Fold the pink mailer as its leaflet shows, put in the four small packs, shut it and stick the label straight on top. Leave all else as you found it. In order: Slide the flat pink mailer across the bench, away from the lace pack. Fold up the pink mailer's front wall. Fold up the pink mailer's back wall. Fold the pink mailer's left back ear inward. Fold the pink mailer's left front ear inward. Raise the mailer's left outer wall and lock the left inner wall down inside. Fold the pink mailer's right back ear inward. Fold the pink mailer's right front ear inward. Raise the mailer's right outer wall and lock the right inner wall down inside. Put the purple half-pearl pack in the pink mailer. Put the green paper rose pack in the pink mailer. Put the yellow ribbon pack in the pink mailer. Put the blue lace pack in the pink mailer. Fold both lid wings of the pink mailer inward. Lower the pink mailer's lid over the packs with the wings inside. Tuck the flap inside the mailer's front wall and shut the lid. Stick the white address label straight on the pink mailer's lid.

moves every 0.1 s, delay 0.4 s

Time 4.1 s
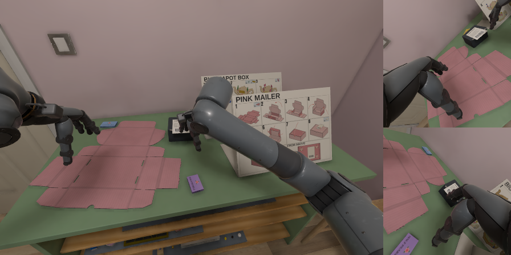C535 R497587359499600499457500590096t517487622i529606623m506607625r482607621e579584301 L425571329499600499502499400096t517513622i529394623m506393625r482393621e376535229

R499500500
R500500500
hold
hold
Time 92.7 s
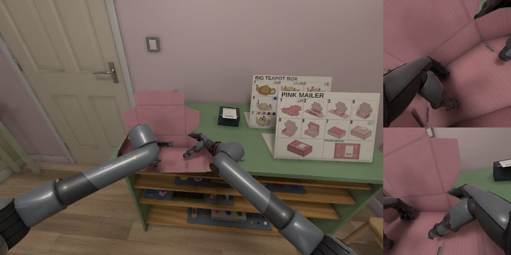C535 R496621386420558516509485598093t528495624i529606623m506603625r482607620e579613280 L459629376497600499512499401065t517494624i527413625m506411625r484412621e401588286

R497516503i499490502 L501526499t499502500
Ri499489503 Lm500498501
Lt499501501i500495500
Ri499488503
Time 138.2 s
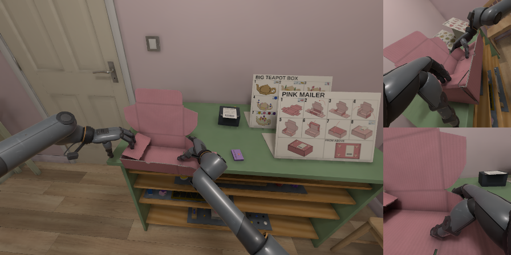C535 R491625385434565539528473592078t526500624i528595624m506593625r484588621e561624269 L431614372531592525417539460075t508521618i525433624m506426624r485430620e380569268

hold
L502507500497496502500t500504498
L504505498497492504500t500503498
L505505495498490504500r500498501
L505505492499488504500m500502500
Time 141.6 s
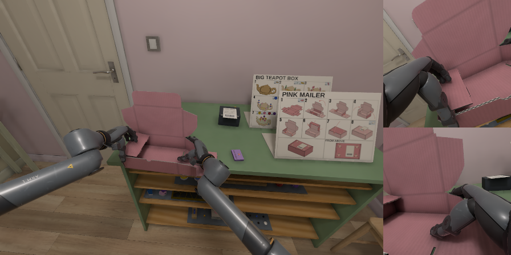C535 R491624384429556543525463589077t527501624i528596624m506593625r484588621e565625267 L435612376523592531494533406081t506528613i525433624m506427624r485428619e378573261

Lt501498501
L503507502499501505500
L505508502500501512500
L507509502500500515500
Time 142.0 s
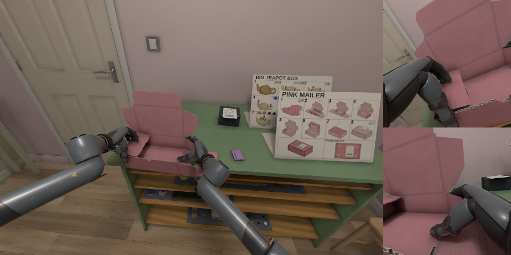C535 R491624384429556543525462589077t527501624i528596624m506593625r484588621e565625267 L436612377523590538499539408079t506526614i525433624m506426624r485428619e379577259

L508509502500500517500t500501500
L508510501500500517500t501500500
L508512501500500516500
L506514501500501514500t501501500
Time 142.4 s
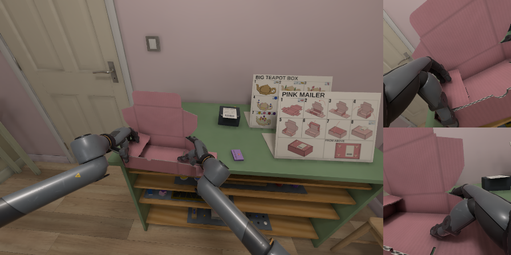C535 R491624384429556543525462589077t527501624i528596624m506593625r484588621e565625267 L437613377513592538494539408078t506524615i525433624m506426624r485427619e379577261

L504516501500501511500t501499501
L503515502499501506500t501499501
L502513502498501502500
hold
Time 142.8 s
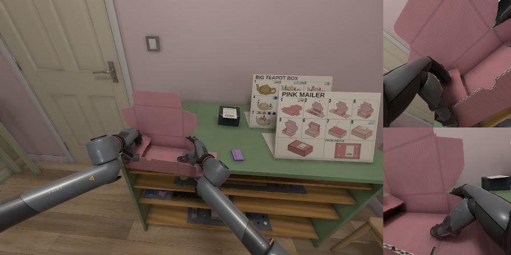C535 R491624384429556543525462589077t527501624i528596624m506593625r484588621e565625267 L439615376490591539485538409078t506524615i525433624m506426624r485427619e382579266

hold
R500509504 L499510502495503494500e496494497
L497508502493506488500e493488494
L496507502492506486500t500504498e492486493
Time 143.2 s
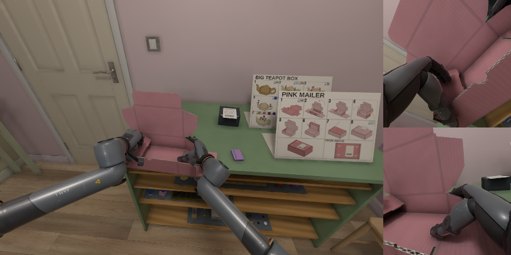C535 R491624384429556543525462589077t527501624i528596624m506593625r484588621e564625267 L440616376482590541481537409078t506524615i525433624m506426624r485425619e383580268

L495506502491506486500e493486494
L495507502491506487500
L496509502492505488500t499504497
L498514501493503492500
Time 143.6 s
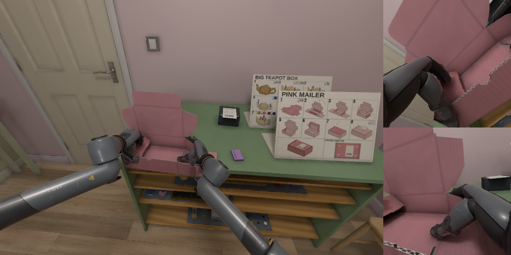C535 R491624384429556543525462589077t527501624i528596624m506593625r484588621e564625267 L440616376493592538480536409078t507524615i525433624m506426624r485426619e381578266

L500518501494502496500t499504497
L500519501
hold
hold
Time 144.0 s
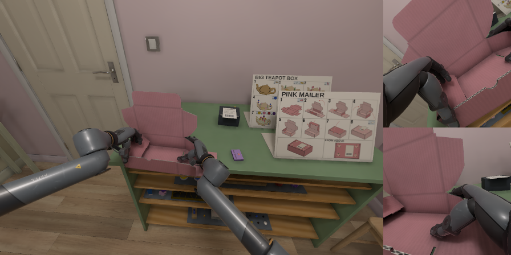C535 R491624384429556543525462589077t527501624i528596624m506593625r484588621e564625267 L439614376511595530479532408082t507528613i525433624m506426624r485426618e379572264

hold
hold
hold
L497515500494508499500
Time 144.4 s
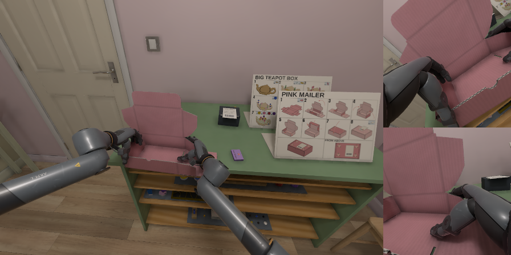C535 R491624384429556543525462589077t527501624i528596624m506593625r484588621e564625267 L439615376513595529478531407084t507531611i525433624m506426624r485426618e379571265

L495515499492515499500
L493515500492517499500t500498501
L492514500492518499500r500501501
L491514499492518499500
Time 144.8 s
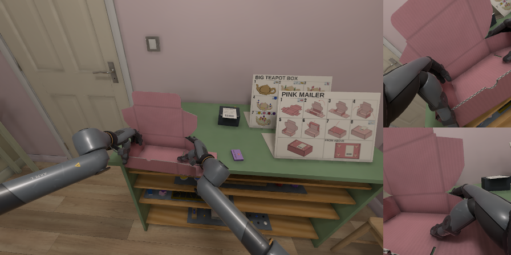C535 R491624384429556543525462589077t527501624i528596624m506593625r484588621e564625267 L439615376513595528477530408084t507531611i525433624m506426624r485426618e379571265

L491514499492517499500
L492515499495518499500r500499502
L492515500499518498500
L493515500500514498500r500499502
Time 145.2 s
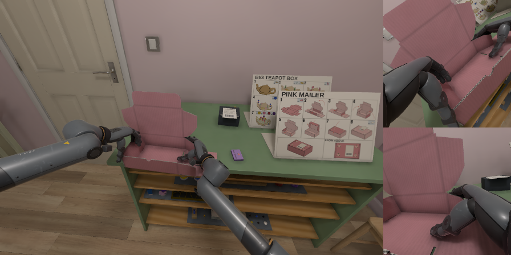C535 R491624384429556543525462589077t527501624i528596624m506593625r484588621e564625267 L437614375518597518453525415083t507530612i525433624m506426624r485428617e378561267

L495515500498507499500
Lt499501500
L498514501
R499503503500500500500 L499503503500500500500
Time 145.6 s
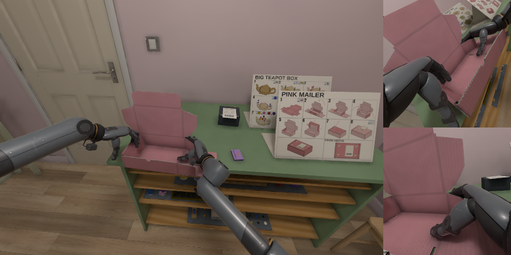C535 R491624384429556543525462589077t527501624i528596624m506593625r484588621e564625267 L435615374524596513433526430082t507529612i525433624m506426624r485428617e380561269

Lt500502499r500500501
hold
hold
hold
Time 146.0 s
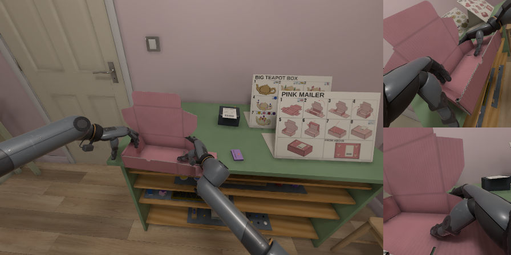C535 R491624384429555543525462589077t527501624i528596624m506593625r484588621e564625267 L434615374524596514431527433080t506527614i525433624m506426624r485428617e380563269

hold
R501509503500499496500 L497513500497506499500
R502512504500499494500 L495519499496512499500
R502513504 L493520500498516499500
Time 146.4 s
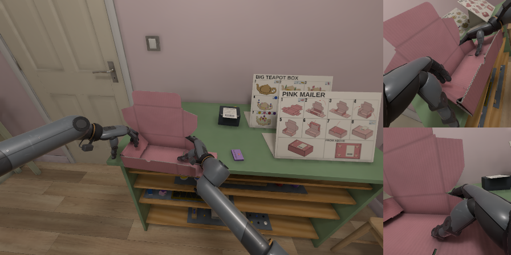C535 R491624384428555543526463589078t524500624i528595624m506593625r484588621e564625266 L434614374524596515431528433080t507526614i525433624m506426624r485429617e380562268

L493518501500516499500
L495517501498511499500r500501502
L498516501r500501501
Lr500501501
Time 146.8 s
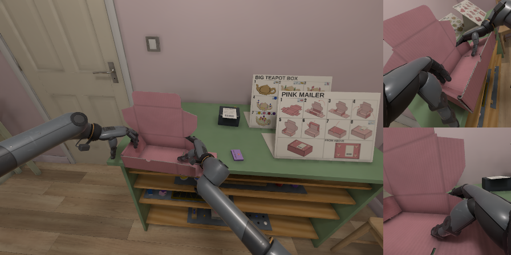C535 R491624384429556543524462589077t525501624i528596624m506593625r484588621e565624268 L433615374526596512426528439080t507526614i525433624m506426624r485428616e381565271

hold
Lt500499501
Lt501490505
Lt501488506r500501501
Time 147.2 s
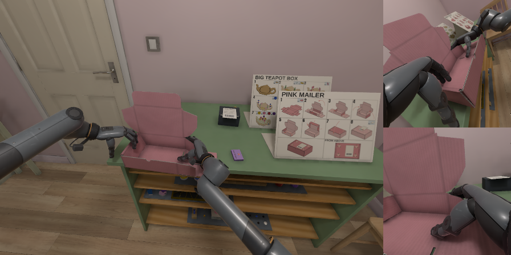C535 R491624384429557543524462590077t526501624i528596624m506593625r484588621e565624268 L432616374530595511418532452080t507526614i525433624m506426624r485427615e384569274

Lt502488505
Lt502484505
Lr500501502
Lt502490502
Lt502490501r500501501
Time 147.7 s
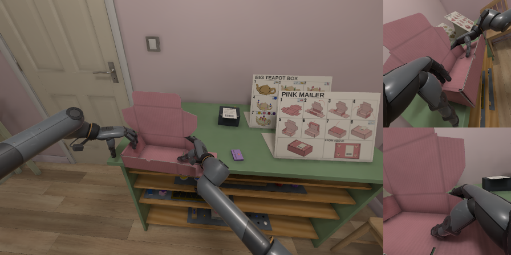C535 R491624384429557543524462590077t526501624i528596624m506593625r484588621e565624268 L432616374530595511418532452071t507518619i525433624m506426624r485427614e384569274

Lt502490501
Lt501490501
Lt501491500r500501502
Lt501492500
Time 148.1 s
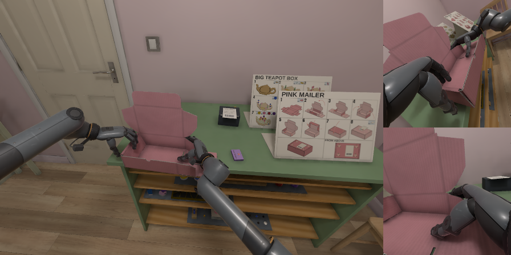C535 R491624384429557543524462590077t526501624i528596624m506593625r484588621e565624268 L432616374530595511418531452057t509503624i525433624m506426624r485427614e384569274

Lt501493499r500501501
L499514501498500501500t501494499
L500515500502498505500t501494499
L500516500505496510500t501496499
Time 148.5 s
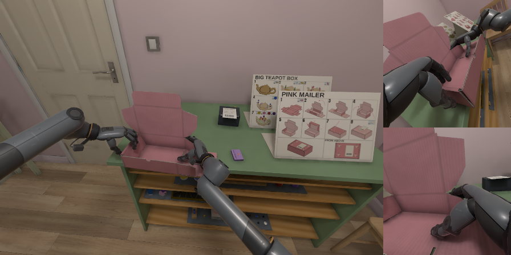C535 R491624384429557543524462590077t526501624i528596624m506593625r484588621e565624268 L432616374530595511418531452043t512490625i525433624m506426624r485427613e384569274

L500516500507495512500t501496499
L500516501508495513500t501495499r500501501
L500516502508495513500t502494499
L500516502508496512500t502494499e496489494
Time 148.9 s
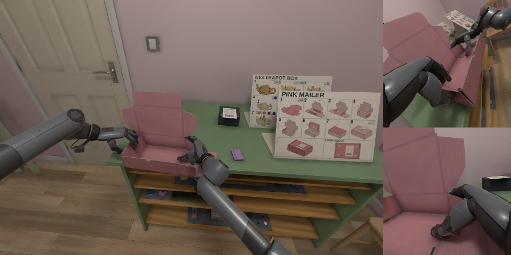C535 R491624384429557542524462590077t526501624i528596624m506593625r484588621e565624268 L432617374527595515418531452035t513482624i525433624m506426624r485426612e383569273

L500515501505502509500
L500515500501507508500t501495500
L501516499496511507500
L501516498492514505500t499504501
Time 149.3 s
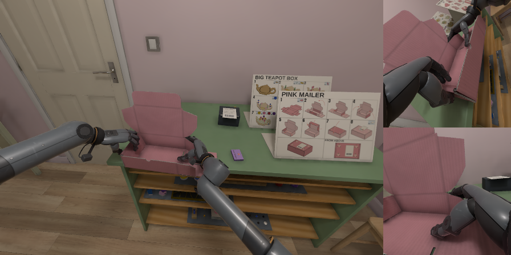C535 R491624384429557543524462590077t526501624i528596624m506593625r484588621e565624268 L432618375507595531417523450033t513479623i525433624m506426624r485425611e379564268

L501509501491515503500t500506501
L500504501491515501500t499507501
L499504501490515500500t500503500
L499503501491513500500t500499500
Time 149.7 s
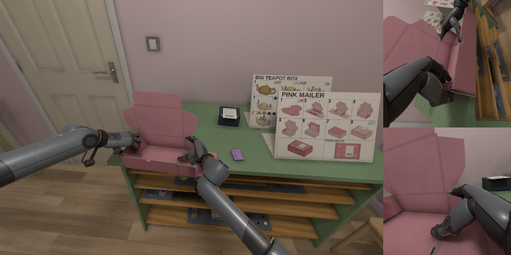C535 R491624384429557542524462590077t526501624i528596624m506593625r484588621e565624268 L432622374498593536410515458030t513477623i525433624m506426624r485424613e379563268

L500503501494508500500t501497500
L500501501t501497500
hold
hold
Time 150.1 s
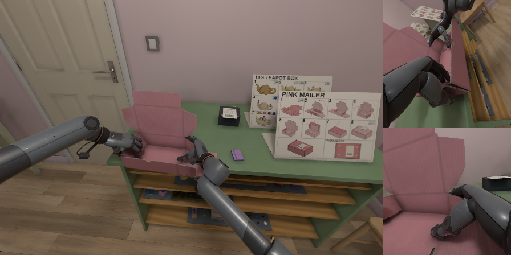C535 R491624384429557542524463590078t526500624i528596624m506593625r484588621e566624267 L433624373504597524403509479037t512483624i525433624m506426624r485426613e385567275

hold
hold
L499502502
L498502502
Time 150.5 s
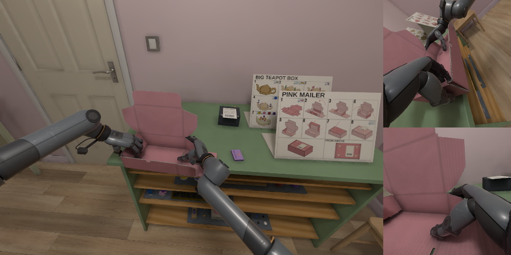C535 R491624384429557542523463590078t527500624i528596624m506593625r484588621e566624267 L433624372505598518401508486034t513480624i525432624m506426624r485427613e387567278

hold
hold
hold
L501501501496505503500t503493500i500499501m500504501r500499508
L502501501493510505500
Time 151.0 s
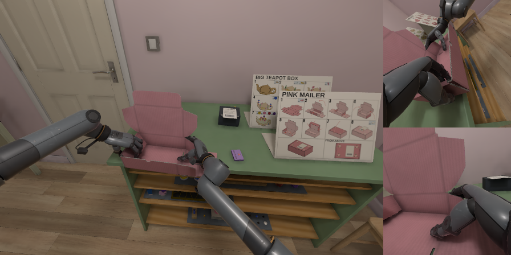C535 R491624384429557542523463590078t527500624i528596624m506593625r484588621e566624267 L433624372505598518401508485034t513480624i525432624m506426624r485427613e387567278

L503501502492512505500t503494500i500499500m500505500
L504501502492511505500t502495499i500503499m500500499r501505501
L503502503493509504500t502488497i499507498m500501499r501511500
L501502503494508502500t502480495i499510498m500502499
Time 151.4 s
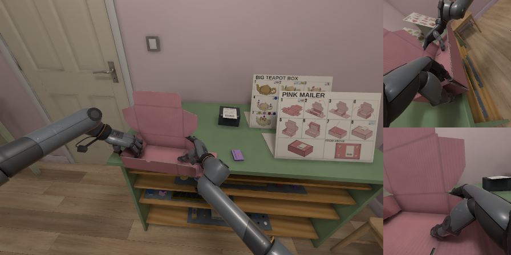C535 R491624384429557542523463590078t526500624i528596624m506593625r484588621e566624268 L433624372503599515401505490031t515477624i525431625m506428625r485425618e388567280

L500501503495507501500t501480495i499509498m500504499
L501501504496507501500t500482495m500504499
L503501503497505501500t500484495i500505498m500504499r500503500
R502512503 L504501503i500505499
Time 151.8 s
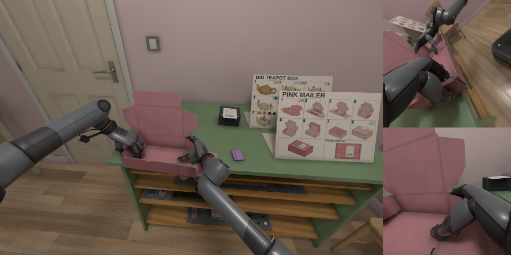C535 R491624384429557542523463590078t527500624i528596624m506593625r484588621e566624267 L433624372499600505400499504028t517477624i525433624m506430624r485430621e396567288

L503501502500500499500i500505499
L502501502500500498500t500486496r500502499
L501501502i500506498r500503499
R500512503 L500502502t500486496i500507498m500502500
